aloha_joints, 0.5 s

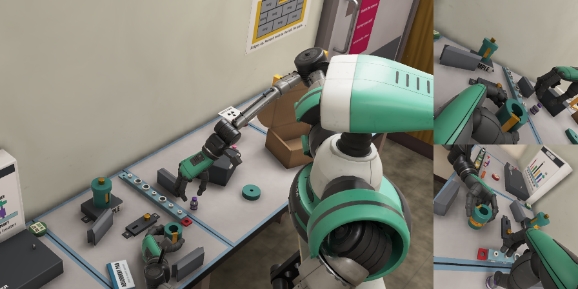R joints 71 94 -101 131 52 -31 26, 346 -284 86, 0 -1 -100, 89 45 0, 34, tips 15 22 124, 24 71 125, 6 71 125, -10 41 66, -21 40 59. L joints 36 16 -67 65 131 -38 -22, 391 -150 38, -54 -78 -30, -82 57 0, 47, tips 16 -15 125, 24 -76 125, 6 -77 125, -10 -43 56, -22 -42 51. Torso joints 410. Base. Camera 345 1024 1220, -3 -81 -58, -100 -3 9
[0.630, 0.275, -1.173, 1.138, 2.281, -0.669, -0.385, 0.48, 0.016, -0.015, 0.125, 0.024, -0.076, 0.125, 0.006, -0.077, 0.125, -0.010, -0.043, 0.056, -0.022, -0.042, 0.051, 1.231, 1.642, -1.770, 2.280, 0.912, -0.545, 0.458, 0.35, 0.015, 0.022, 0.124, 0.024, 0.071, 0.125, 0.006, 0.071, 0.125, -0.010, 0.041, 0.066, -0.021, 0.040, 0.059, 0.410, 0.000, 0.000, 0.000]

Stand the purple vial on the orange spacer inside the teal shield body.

[0.631, 0.276, -1.173, 1.139, 2.281, -0.669, -0.384, 0.33, 0.016, -0.027, 0.123, 0.023, -0.070, 0.124, 0.006, -0.072, 0.124, -0.010, -0.042, 0.056, -0.021, -0.041, 0.051, 1.195, 1.708, -1.745, 2.215, 1.228, -0.459, 0.048, 0.36, 0.015, 0.023, 0.124, 0.024, 0.072, 0.126, 0.006, 0.071, 0.125, -0.010, 0.041, 0.066, -0.021, 0.040, 0.059, 0.410, 0.000, 0.000, 0.000]
